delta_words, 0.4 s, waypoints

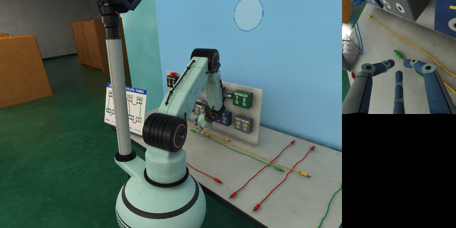R 126 674 1266, -34 69 64, 57 69 -44, 24, tips 0 -20 147, 17 10 146, -17 10 147. Base. Camera 738, -3 41 91, 100 7 0

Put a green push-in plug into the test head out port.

R left 25 down 47 away 44 ccw 1 open 1t500500500i500500500m499500500 B500500500
